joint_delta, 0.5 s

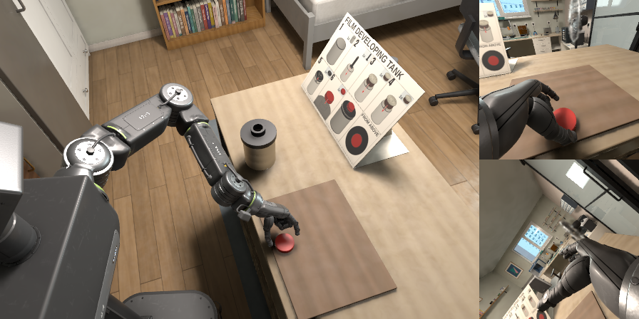R joints 17 26 -5 119 61 -37 75, 550 -130 286, 27 95 14, 96 -27 -1, 81, tips 13 -10 103, 18 89 104, 3 90 105, -11 90 102, -24 88 86. L joints 58 63 -85 126 19 -50 117, 488 155 49, 19 -55 -81, -94 -34 0, 44, tips 13 -1 104, 13 -77 105, 5 -37 62, -9 -33 55, -18 -33 50. Torso joints 699. Base. Camera 446 -227 887, -7 61 -79, 100 -2 -10

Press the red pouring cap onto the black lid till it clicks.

L460487499469445527523487t500492500i500512500m500500500r500500500l500500500 B500500500
